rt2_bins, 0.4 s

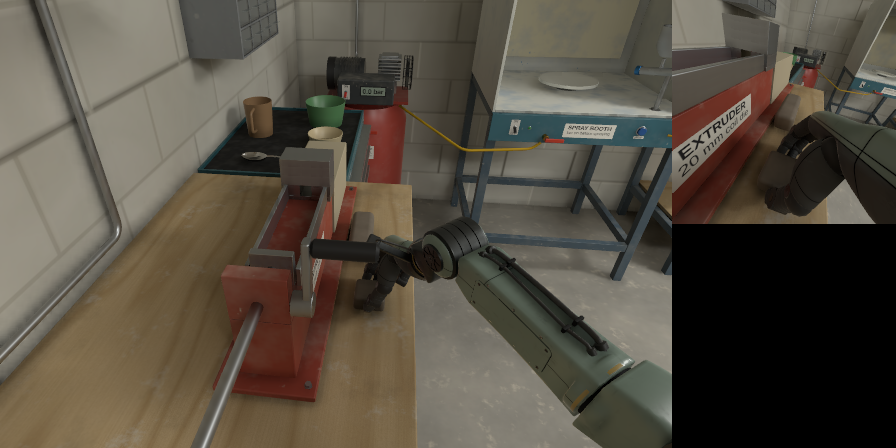R 571 382 16, 0 42 -91, 100 -1 0, 53, tips 20 17 149, 31 89 150, 8 89 150, -14 51 67. Camera -37 362 565, 83 12 -55, 14 -99 -1

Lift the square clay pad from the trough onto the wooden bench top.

0 128 128 127 128 128 128 132 127 116 129 129 135 129 128 134 129 128 128 128
